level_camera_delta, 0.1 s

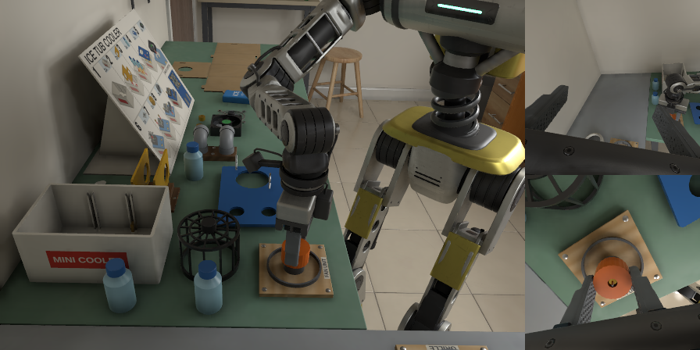R 70 465 516, 0 100 0, 30 0 95, 43. L 383 38 406, -90 29 -34, -19 43 88, 110. Base. Camera 518, 2 54 84, 100 -4 0

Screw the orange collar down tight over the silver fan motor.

R500501499500555501496 L500500500 B500500500
